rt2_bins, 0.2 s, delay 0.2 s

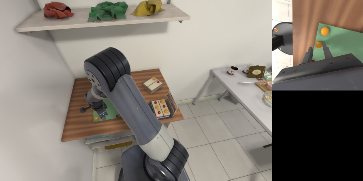R 421 254 45, 1 0 -100, 91 42 1, 35. Base. Head -16 50. Camera 15 134 741, 62 -17 -77, -27 -96 0

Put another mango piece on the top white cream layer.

0 130 128 121 128 128 128 173 128 128 128 128 128
